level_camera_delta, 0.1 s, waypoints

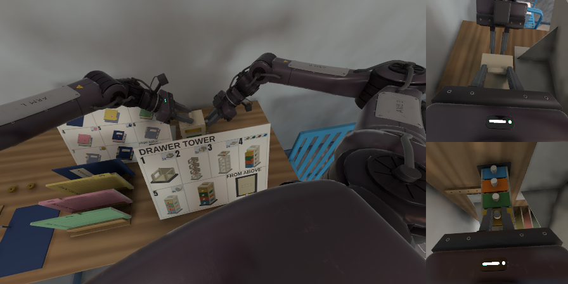R -18 490 434, -65 74 -15, 23 0 -97, 18. L -91 440 417, 75 64 17, 23 0 -97, 43. Base. Camera 648, 0 83 56, 100 0 0

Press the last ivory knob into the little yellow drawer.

R499500501500500500510 L500504500501499501490 B500500500
